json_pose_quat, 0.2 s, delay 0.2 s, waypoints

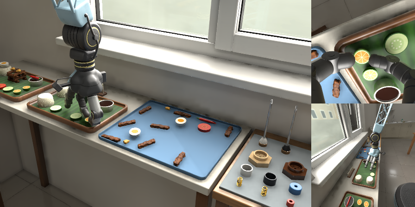R 628 -109 828, 1 1 -100, 50 86 1, 21, tips 0 -25 158, 30 117 163, 0 19 160, -30 117 163. Camera -68 -688 1336, 80 39 -45, 45 -89 2
{"arm": {"position": [0.628, -0.109, 0.828], "rotation": [0.001, 0.261, 0.965, 0.007], "gripper": 0.021, "thumb": [0.000, -0.025, 0.158], "index": [0.030, 0.117, 0.163], "middle": [0.000, 0.019, 0.160], "ring": [-0.030, 0.117, 0.163]}}

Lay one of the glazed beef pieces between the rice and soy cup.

{"arm": {"position": [0.628, -0.109, 0.832], "gripper": 0.030, "thumb": [0.000, -0.027, 0.158], "index": [0.030, 0.122, 0.159], "middle": [0.000, 0.025, 0.160], "ring": [-0.030, 0.122, 0.159]}}
